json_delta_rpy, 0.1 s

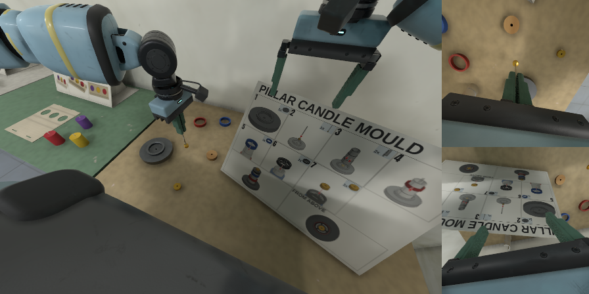R 520 -22 290, 0 0 -100, 0 100 0, 110. L 470 274 131, 1 0 -100, -100 7 -1, 3. Camera 203 30 451, 59 24 -77, 38 -92 0

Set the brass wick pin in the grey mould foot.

{"right": {"position": {"x": 0.0, "y": -0.1, "z": 0.0}}, "left": {"position": {"x": -7.5, "y": 25.3, "z": -1.9}, "rotation": {"roll": -0.1, "pitch": -0.1, "yaw": 7.1}, "grip": 0.00}}
